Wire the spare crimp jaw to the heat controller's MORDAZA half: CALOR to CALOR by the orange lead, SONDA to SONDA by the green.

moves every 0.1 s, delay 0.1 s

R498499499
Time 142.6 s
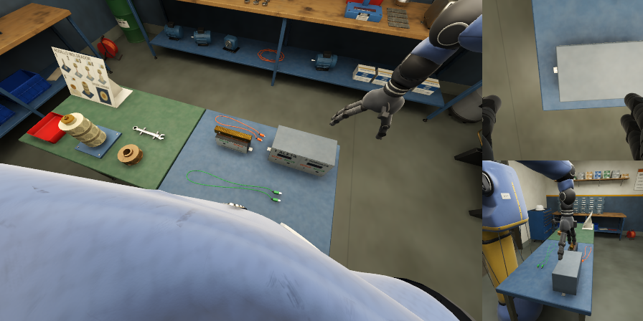C563 R620631354500600500410500545153t500408677i515590678m485590678e677509268

B495502500
B484509500
R497497498 B471516500
B463520500
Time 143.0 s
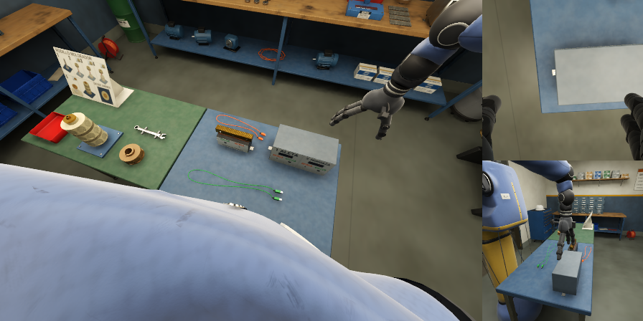C563 R619632353499600500411499545153t500408677i515590678m485590678e676508268

B462519501
B469516501
B482509500
hold
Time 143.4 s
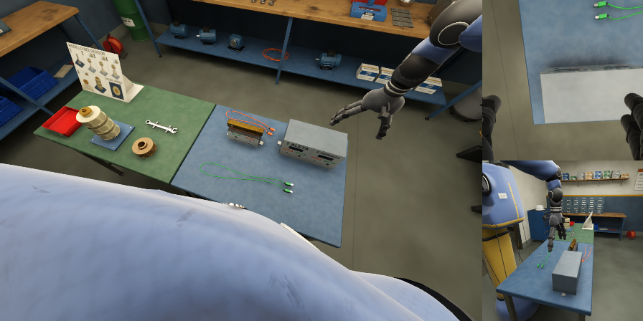C563 R621629355501600501410500544153t500408677i515590678m485590678e680508271

hold
hold
hold
hold
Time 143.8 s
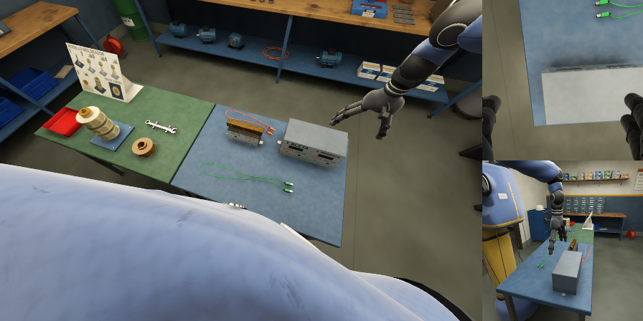C563 R620632354499600500411499545153t500408677i515590678m485590678e675509268

hold
hold
hold
hold
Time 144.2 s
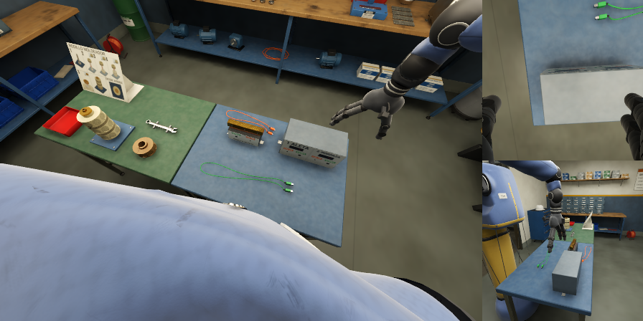C563 R621630354500600500410500545153t500408677i515590678m485590678e677509269

hold
hold
hold
hold
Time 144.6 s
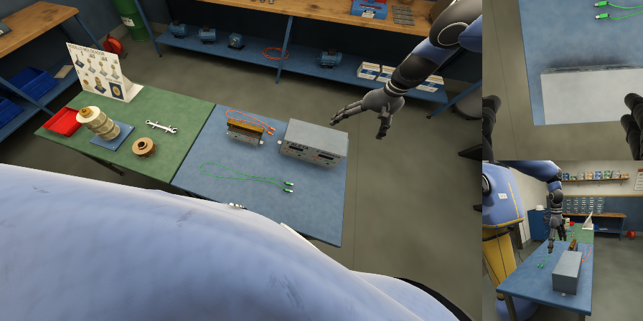C563 R620631354500600500410500545153t500408677i515590678m485590678e677509268

hold
hold
hold
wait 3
R493502505t500506500i500494500m500494500
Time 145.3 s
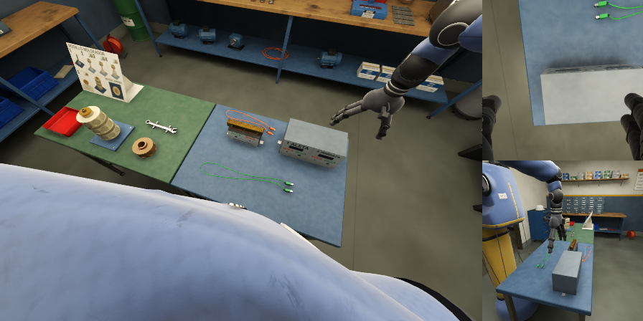C563 R620631354500600500410500545153t500408677i515590678m485590678e677509268

R486506512t500512500i500488500m500488500
R479510519t500511500i500489500m500489500
R475512524t500509499i500490499m500490499
R469516528500503500500t500507499i500490499m500490499e482511536
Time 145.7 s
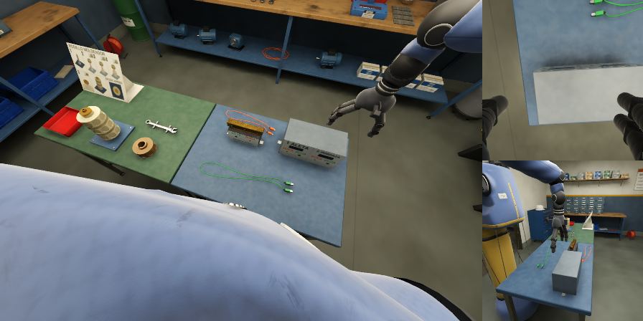C563 R616633359500600500410500545138t500419677i515579679m485579679e674510275

R465518533501507500500t500506500i500489500m500489500e478513540
R461520535502514500500t500506500i500488500m500488500e477520541
R460520537502522501500t500507500i500488500m500488500e476524540
R461521537503528501500t500508500i500488500m500488500e475526538
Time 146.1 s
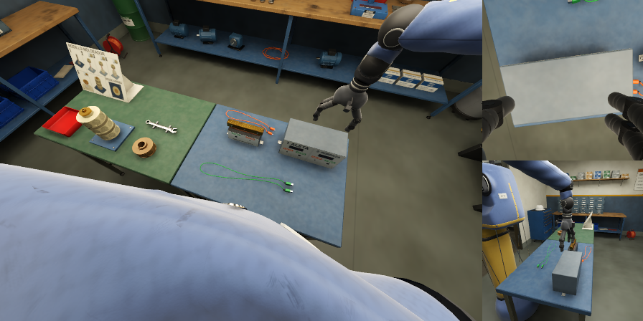C563 R602642372500600500416500554117t500427677i515566678m485566678e664516292

R462521536503530501500t500508500i500489500m500489500e476527534
R462520535503532501500t500508500i500495500m500495500
R464518534503532501500t500509500i500496500m500496500
R463519534504532501500t500510500
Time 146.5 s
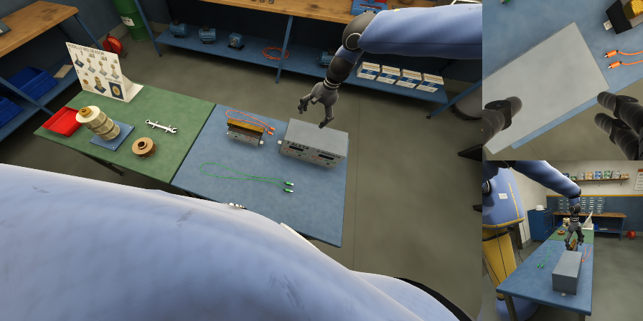C563 R586651388499600503447497585094t500437677i515553678m485553678e653526308

R462521535504531501500t500501500i500496500m500496500e468529531
R462523536503529500500t500509500i500489499m500489499e463527532
R461525537503526500500t500503500i500500501m500500501e461529531
R462529536502518500500t500511499i500495500m500495500
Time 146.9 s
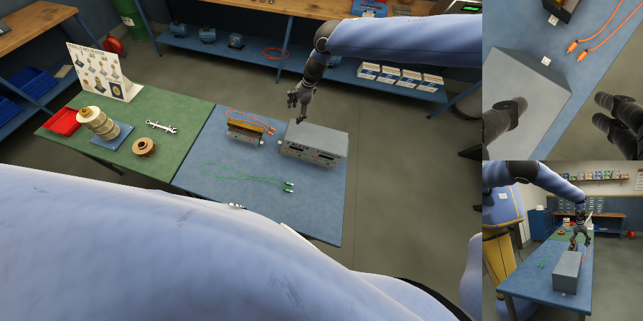C563 R570660403500600506489494599082t500444677i515549678m485549678e638538322

R465532534502509500500t500499500i500505500m500505500
R469536530502504500500t500498500
R473538526e462529518
R479539519
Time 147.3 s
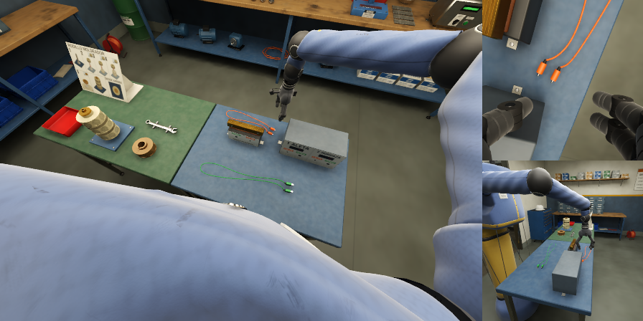C563 R556675417501600507507493600078t500449677i515549678m485549678e621551333

R486537512
R492534506
R497528503
R499522501
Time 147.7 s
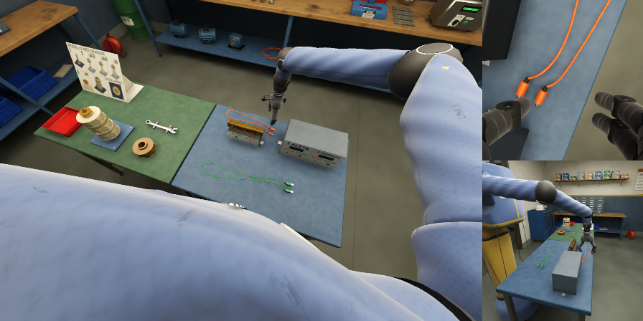C563 R550691424501600507507493599081t500447677i515551678m485551678e610563337

R500515500e495510501
R500508499
hold
hold
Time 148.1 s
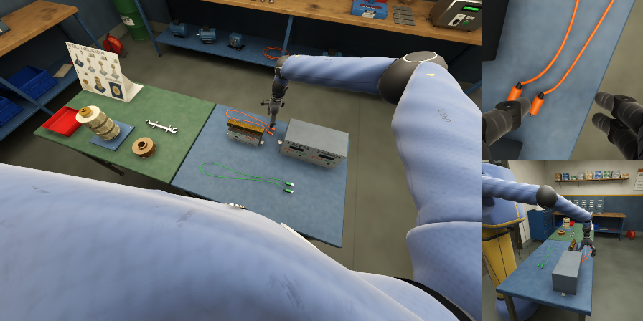C563 R549698424501600508507492599081t500447677i515551678m485551678e608566338

hold
hold
R498498499
hold
R498498499
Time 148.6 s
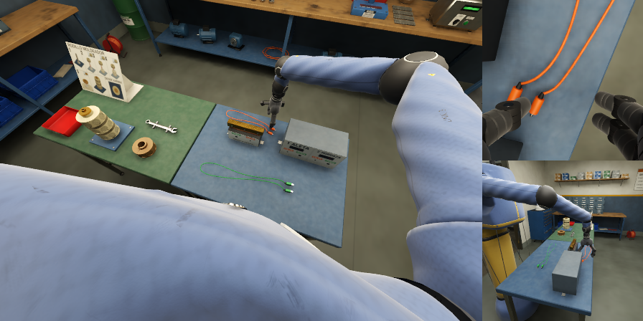C563 R549698424501600509507491599081t500447677i515551678m485551678e608566338

hold
hold
R499506499500499500500
R500512499
R500516499
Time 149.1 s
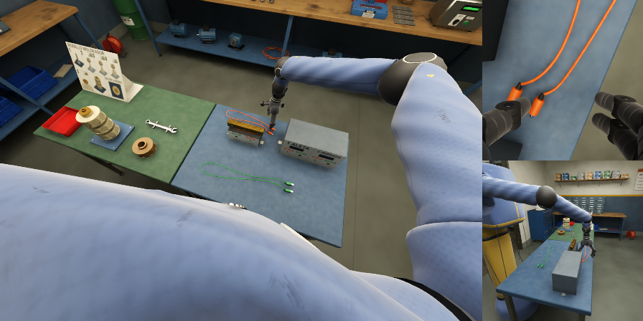C563 R549700424500600508506492599081t500447677i515551678m485551678e608568338

R499514499
R499512499
R500509499
R501505501
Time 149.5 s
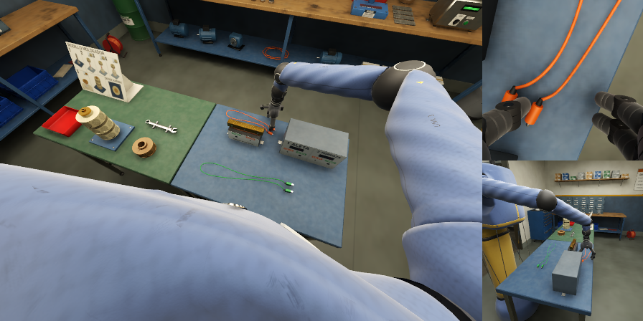C563 R550706424500600508506492599081t500447677i515551678m485551678e606571337

R502501505
R504498509
R505499511e490500503
R506499513
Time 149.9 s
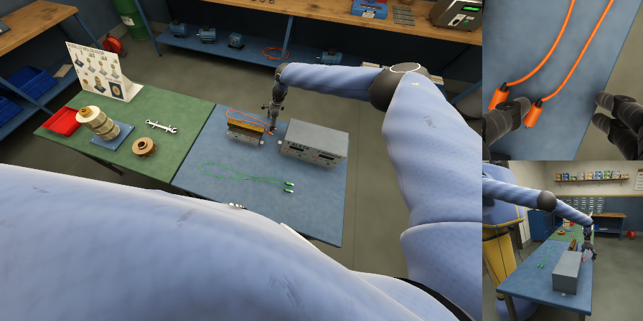C563 R551707427500600508506492599081t500447677i515551678m485551678e605573338

R506498514
R506498514
R504497513
R502492508
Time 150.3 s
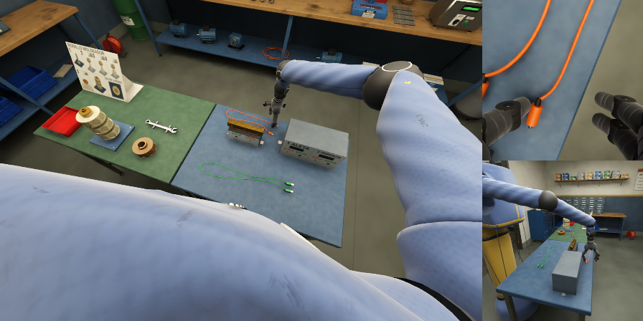C563 R554707433500600508506492599081t500447677i515551678m485551678e601573339

R500486503
R500482500
R498483498
R499489498
